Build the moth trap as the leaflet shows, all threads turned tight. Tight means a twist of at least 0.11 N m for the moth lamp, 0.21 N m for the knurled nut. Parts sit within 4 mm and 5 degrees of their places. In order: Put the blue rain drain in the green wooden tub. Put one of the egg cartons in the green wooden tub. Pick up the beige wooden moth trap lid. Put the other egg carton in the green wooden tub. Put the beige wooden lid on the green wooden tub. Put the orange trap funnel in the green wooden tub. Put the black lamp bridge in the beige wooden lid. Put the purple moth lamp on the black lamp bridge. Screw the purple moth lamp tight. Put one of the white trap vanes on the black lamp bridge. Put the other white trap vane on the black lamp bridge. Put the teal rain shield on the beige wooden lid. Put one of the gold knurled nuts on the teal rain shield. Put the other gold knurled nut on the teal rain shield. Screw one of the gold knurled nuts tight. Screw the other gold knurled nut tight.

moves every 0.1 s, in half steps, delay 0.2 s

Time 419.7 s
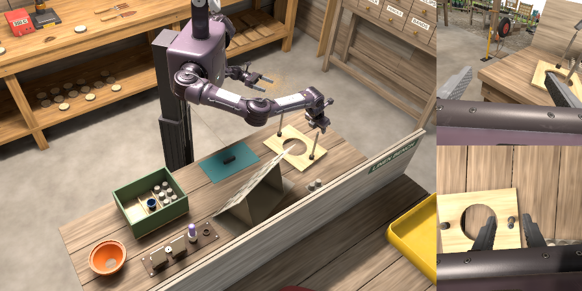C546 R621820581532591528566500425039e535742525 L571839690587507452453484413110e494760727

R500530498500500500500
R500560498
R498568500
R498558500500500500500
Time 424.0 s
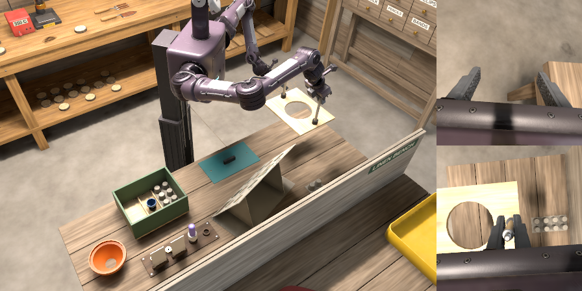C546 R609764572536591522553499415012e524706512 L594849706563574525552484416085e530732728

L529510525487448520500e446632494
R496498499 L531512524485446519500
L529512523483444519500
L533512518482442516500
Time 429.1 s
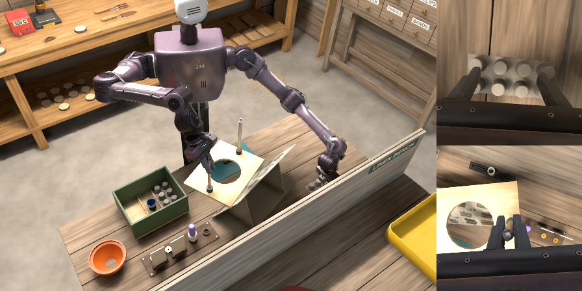C546 R491761468535591478447500415012e400704519 L627856524526595517555500416085e581776583

hold
hold
hold
hold
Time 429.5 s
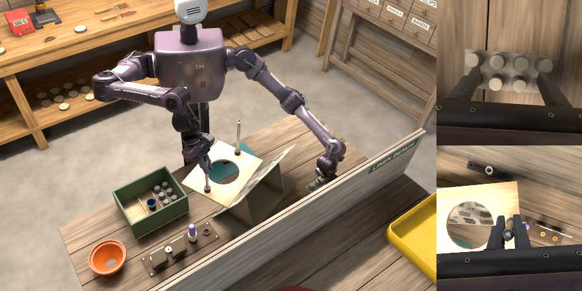C546 R491761468535591478446500416012e400704519 L627856523526595517555500416085e581776582

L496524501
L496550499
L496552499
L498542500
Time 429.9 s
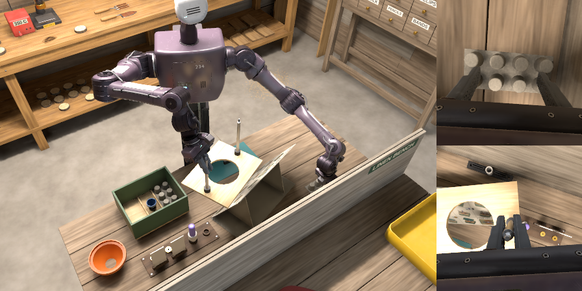C546 R491760468535591477446500416012e400704519 L627858523526595517555500416085e581776582

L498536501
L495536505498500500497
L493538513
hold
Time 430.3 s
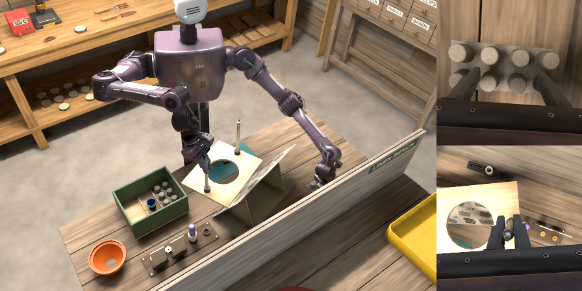C546 R490760469535591477446500416012e400704519 L627866521527595516555498417086e579777580

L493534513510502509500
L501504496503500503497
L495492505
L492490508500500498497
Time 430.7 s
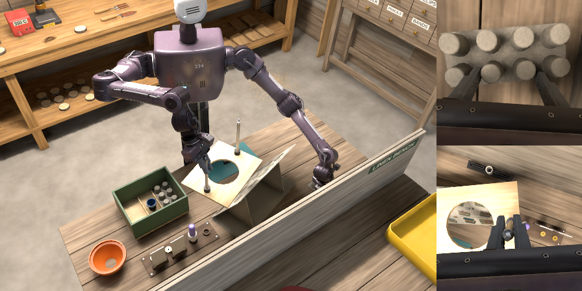C546 R491761468535591478446500416012e401704519 L627872522526595516554499416082e578778579

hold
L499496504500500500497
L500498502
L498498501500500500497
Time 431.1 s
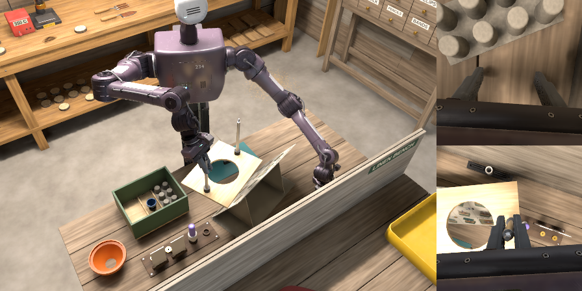C546 R490760469535591477446500416012e400704519 L627871523527595517554500416073e578778579

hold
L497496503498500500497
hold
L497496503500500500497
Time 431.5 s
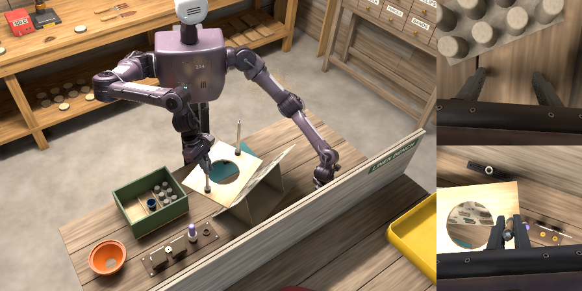C546 R491761468535591478446500416012e400704519 L627872523526595517554500416070e578778579

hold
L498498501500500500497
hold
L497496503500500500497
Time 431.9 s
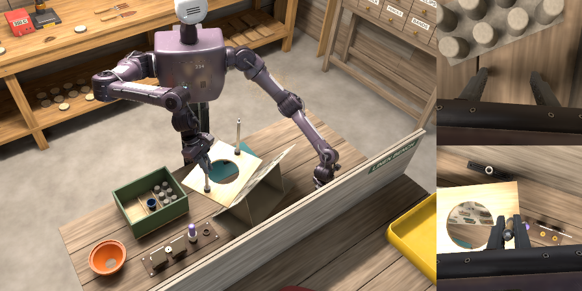C546 R491760468535591477446500416012e400704519 L627872523526595517554500416061e578778579

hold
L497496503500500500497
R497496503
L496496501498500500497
